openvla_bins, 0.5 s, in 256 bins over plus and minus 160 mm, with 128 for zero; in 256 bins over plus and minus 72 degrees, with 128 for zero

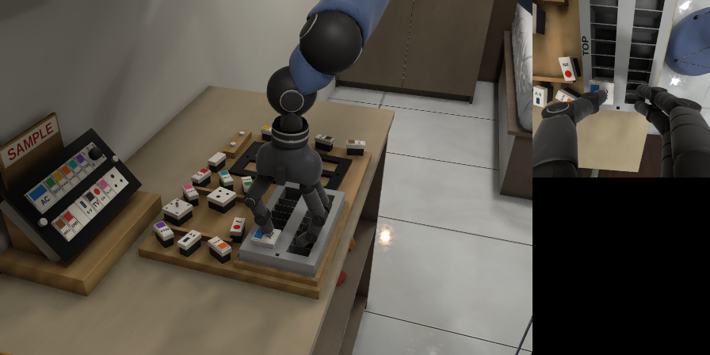R 36 89 977, -1 84 54, 95 18 -26, 48, tips 0 -36 178, 15 35 178, -15 34 178. Base. Camera 697, -1 -84 -54

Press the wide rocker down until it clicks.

128 123 125 128 128 128 95 128 127 127 128 128 128 128 129 128 128 128 128
